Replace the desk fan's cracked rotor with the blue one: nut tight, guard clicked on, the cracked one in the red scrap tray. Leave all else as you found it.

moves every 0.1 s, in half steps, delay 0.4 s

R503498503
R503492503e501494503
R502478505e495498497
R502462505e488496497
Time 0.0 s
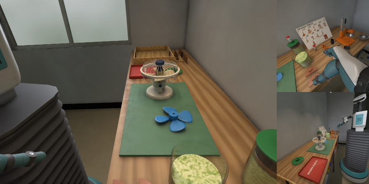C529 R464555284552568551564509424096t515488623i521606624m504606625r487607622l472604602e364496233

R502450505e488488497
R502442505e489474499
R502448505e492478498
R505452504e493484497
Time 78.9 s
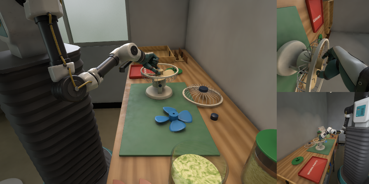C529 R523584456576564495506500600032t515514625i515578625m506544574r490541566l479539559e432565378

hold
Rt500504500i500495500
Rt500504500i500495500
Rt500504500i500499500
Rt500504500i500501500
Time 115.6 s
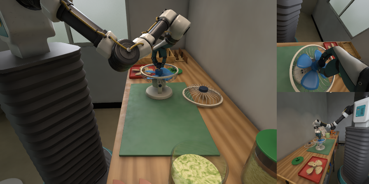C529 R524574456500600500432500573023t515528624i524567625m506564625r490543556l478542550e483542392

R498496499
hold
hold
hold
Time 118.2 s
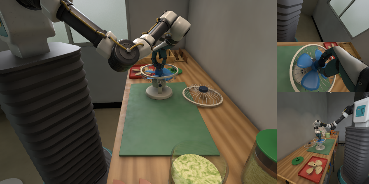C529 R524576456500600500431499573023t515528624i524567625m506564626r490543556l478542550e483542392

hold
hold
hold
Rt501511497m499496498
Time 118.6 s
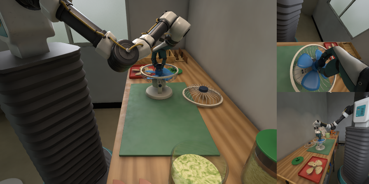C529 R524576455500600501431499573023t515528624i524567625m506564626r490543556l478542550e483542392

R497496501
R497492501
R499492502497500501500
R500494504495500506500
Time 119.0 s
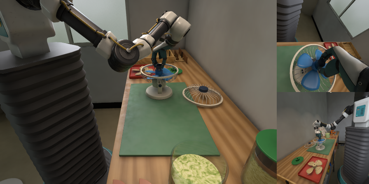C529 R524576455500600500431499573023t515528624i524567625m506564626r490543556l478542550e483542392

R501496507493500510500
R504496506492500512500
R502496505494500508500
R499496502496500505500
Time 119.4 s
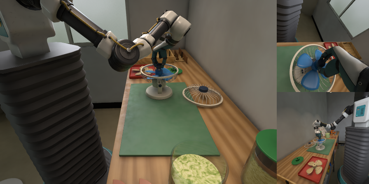C529 R524576456499600499431500573022t515528624i524567625m505564625r490543556l478542550e483542392

hold
hold
hold
hold
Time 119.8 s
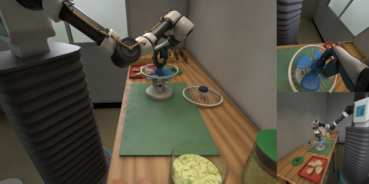C529 R525576457491599495432498573022t515528624i524567625m505564625r490543556l478542550e484541399

R496498498
R495498497t500511498i500493499m501497499
hold
R496496498
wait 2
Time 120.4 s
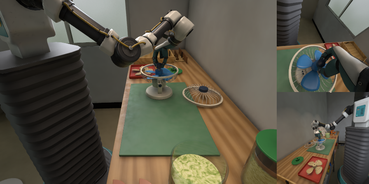C529 R525576456491599494432498573022t515528624i524567625m505564625r490543556l478542550e484541400

hold
hold
R498498499
hold
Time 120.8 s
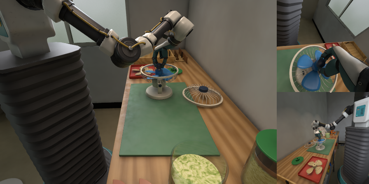C529 R525576456491599494432498573023t514528625i525567626m506565625r490543556l478542550e484541399

R497500501
R497502501t502511497m500495498
R497502501
R498502499
R498502499
R496502498
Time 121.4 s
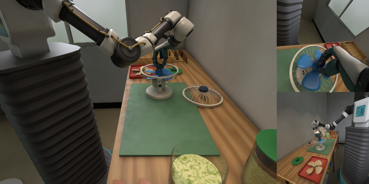C529 R525576456491599494432498573023t514528625i525567626m506565625r490543556l478542550e484541400

hold
hold
hold
hold
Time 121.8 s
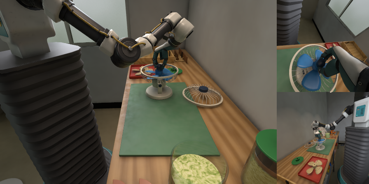C529 R525577456491599494432498573022t515528625i525567626m506564625r490543556l478542550e484541400

R497498501t503511497i498493498
hold
R497498501
R496496498
hold
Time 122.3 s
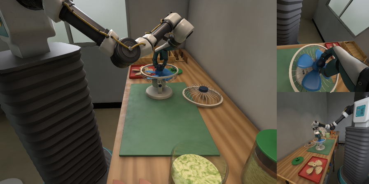C529 R525578456491599494432498573022t514528624i525567626m506565625r490543556l478542550e484541400

hold
hold
hold
hold
R496494498501506498500t504513497i499492498m499495498
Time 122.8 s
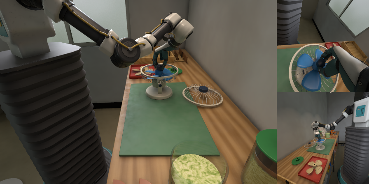C529 R525578456491599494432498573023t515528624i524567625m506564625r490543556l478542550e484542400

R496494498500514500500t504514496i499491498
R498496499500528500500
R499496497500546500500
R498496495501572498500
R499496493501594498500
R497496492500600500500
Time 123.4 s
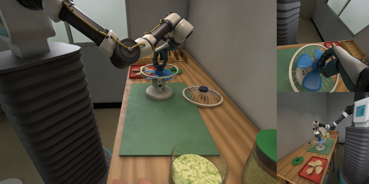C529 R525578456491599495435498576022t515528624i524567625m506564625r490543556l478542550e483542398

R497496492500596500500
R496496494503592499500
R495496496503590499500
R495496496501590498500t502512497
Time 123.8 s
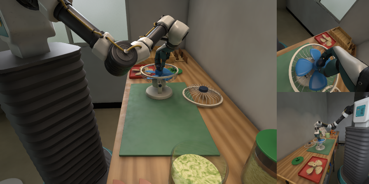C529 R525578456490599499477499597022t516529624i524568626m505564625r490543556l478542550e480541380

R495496497498594499500
R495496497498598499500
R495496497500600500500
R492496498499602497500
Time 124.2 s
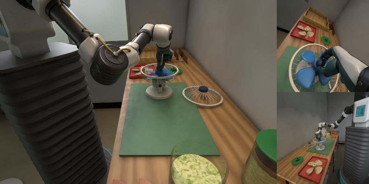C529 R525578455491599507543498590022t516529624i525568626m505564625r490543556l478542550e473541365

R492496498498606499500
R491496500498608499500t500513496i498490497
R493496501498594499500
R494494499498578499500
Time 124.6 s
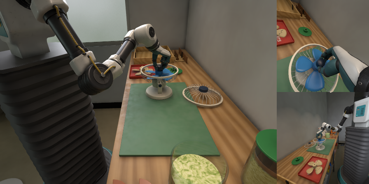C529 R524578454497599511591498542022t517529624i525568626m505564625r490543556l478542550e456558379

R496494498498558499500
R496494498498542499500
R496494498498524499500
hold
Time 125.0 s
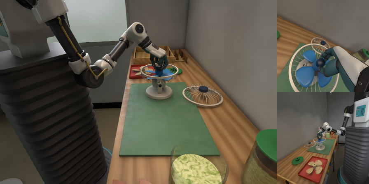C529 R523578455505599511595498470022t516529624i525568626m505564625r490543555l478542550e443566409

R497494497500502500500
hold
hold
R496496500500500500500
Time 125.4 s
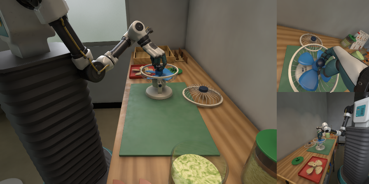C529 R523578455509599508580498440022t516529624i525567625m505563625r490543555l478542550e443564419

hold
Rt500513497m501496499
hold
Rt500509498i498492498m500497499
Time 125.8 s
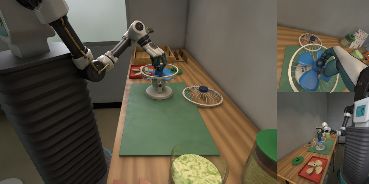C529 R523578455509599508579498439022t516529624i525567625m505563625r490543555l478542550e443564419

R497496497500496500500t500502499i499498499m499499499
R500496496500488500500t500499500i500501500m499501500
R500494496498472499500t500497500i500503500m500503500
R502494496498452499500t500495500i500505500m500507500r500500501
R503496497497424501500t499491500i500508500m500509500r500499502l500499501
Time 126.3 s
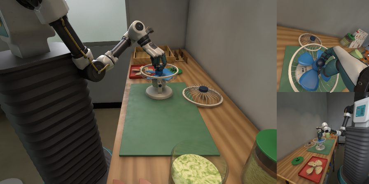C529 R523578455509599508579498439022t516529624i525568626m506564625r490543555l478542550e443564419

R505496498497402503500t499493500i499504500m501507500r500498506l501498505
R504496502496392500500t499496500i499501500r500499504l501499504
R503496503496388500500r500499506l501499506
R502496505496386500500i500499500r500499505
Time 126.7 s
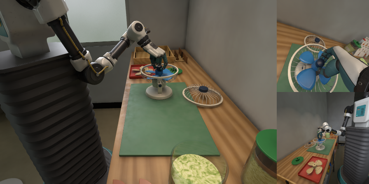C529 R523578454506599508592498461031t516524624i525572626m505569625r490543556l478542551e442565414

R499494506496388498500i500499500l500499504
R497494507498390499500l500500502
R497494507499392497500r500500501
R497494505499398497500t500501500
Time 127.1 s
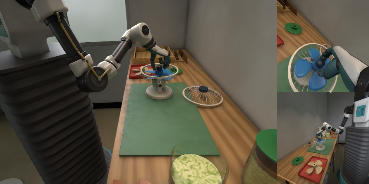C529 R524578454499600506593499537041t515519624i524575626m506574625r490541563l479539557e451563390

R498494504499402497500
R498494504499402497500
R498494504502402496500
R498494504502408496500
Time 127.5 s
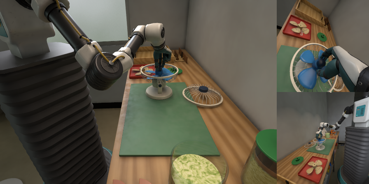C529 R524578455498600501540500592041t515519624i524574626m506574625r490540565l479539559e469546369

R497496503501420498500
R497496501500434500500
R497496501500454500500
R497496501500472500500
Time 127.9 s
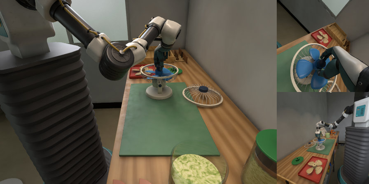C529 R524577455500600500471500596040t515519624i524574626m506574625r490540566l479539559e478541375

hold
hold
R496496498500500500500
hold
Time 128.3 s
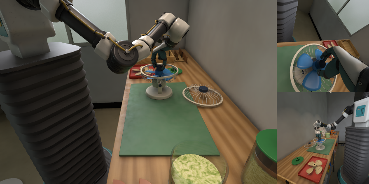C529 R524577456500600501434500575040t515519624i524574626m506574625r490540566l479539559e482542389

hold
Rt500505500i500495500m500496500
Rm500495500
R497498501498502499500t500505500i500494500
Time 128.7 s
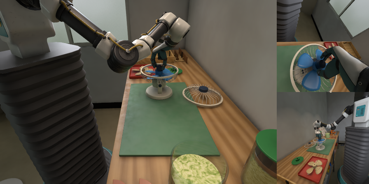C529 R524577455500600501432500573040t515519624i524574626m506574625r490540566l479539559e482542391

Rt500504500i500494500m500495500
R498496499500502500500t500504500i500494500m500495500
R498496499t499500500i500494500m500498500
R498496499500502500500t500505499i500497499
R498496499500506500500t501510497i499495498m500496498r500500498l500500498
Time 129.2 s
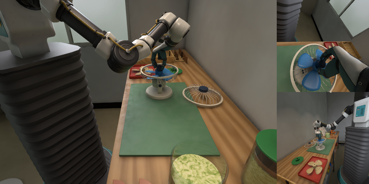C529 R524577455500600500432500574031t515524624i524569626m506570625r490540566l479539559e482542391

R500496500500522500500t501513497i499495498m500495498r500500497l501500497
R498496499500542500500t501509498
R498496499501570498500r500500497l501501497
R498496499501592498500t501510498i499493498m499494498r500500497
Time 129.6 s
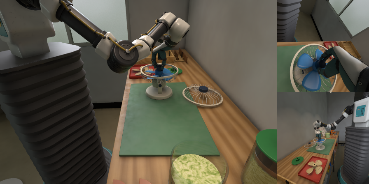C529 R524577455500600500433500575027t515525625i524566626m506568626r490540566l479539559e482542391

R498496499501600498500t501512497m499493498l500500498
R500496500500598500500i498492498r500500497l500500498
R499496502500598500500m500492497l500500498
R499496502501600498500r500501497l500501498
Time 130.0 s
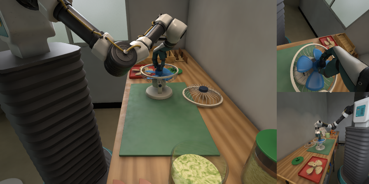C529 R524578455500600500458500591025t515527624i524566626m507568625r490540562l479539556e480542381

R499496502501600498500
R500496500501602498500
R500496500501604498500r499501499l500501499
R498496499498608499500
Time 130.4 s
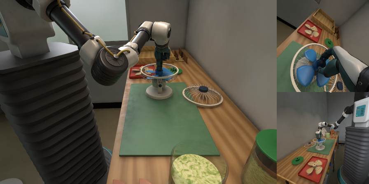C529 R524578455500600499527501596025t516528624i524566626m506568625r491540559l479540553e472544369

R499496497498608499500
R499496497498612499500r500501499
R499496497496604498500
R496496498496586498500
